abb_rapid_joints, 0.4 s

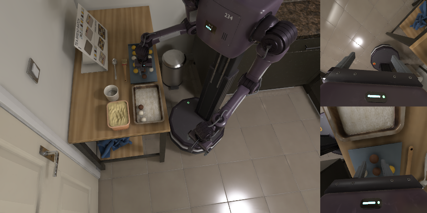R joints -22 3 31 97 -52 -73 -28, 277 -366 861, 0 0 -100, 77 -63 0, 44. L joints -5 -1 6 97 -18 -92 11, 423 241 925, 0 0 -100, 0 -100 0, 110. Torso joints 945. Base. Camera 824 370 2014, -34 -35 -87, -73 68 1
T_ROB_R: MoveAbsJ [-22.1,2.7,30.8,97.5,-52.1,-73.0,-27.8], vmax, fine, tool0;
T_ROB_R: g_MoveTo 44.1;
T_ROB_L: MoveAbsJ [-4.9,-0.9,6.3,96.5,-17.7,-91.8,11.4], vmax, fine, tool0;
T_ROB_L: g_MoveTo 110.0;
Set_torso [945.1];
Set_base [0.0,0.0,0.0];

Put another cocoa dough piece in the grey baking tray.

T_ROB_R: MoveAbsJ [-23.2,8.5,23.5,90.7,-43.4,-65.8,-28.9], vmax, fine, tool0;
T_ROB_L: MoveAbsJ [-4.9,-0.9,6.4,96.5,-17.7,-91.7,11.4], vmax, fine, tool0;
Set_base [0.0,0.1,0.0];
